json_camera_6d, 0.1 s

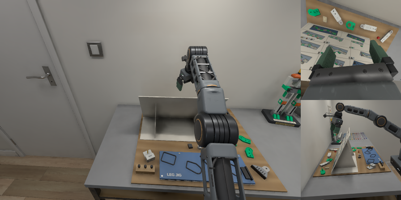R 202 -86 731, 2 58 82, 92 -33 21, 94. Base. Camera 622, 0 -82 -57
{"arm": {"position": [0.202, -0.086, 0.731], "rotation": [-0.393, -0.747, 0.536, 0.919, -0.333, 0.211], "gripper": 0.094}, "base": [0.000, 0.000, 0.000]}

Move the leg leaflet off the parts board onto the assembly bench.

{"arm": {"position": [0.198, -0.090, 0.714], "rotation": [-0.478, -0.717, 0.507, 0.878, -0.405, 0.255], "gripper": 0.054}, "base": [0.000, 0.000, 0.000]}
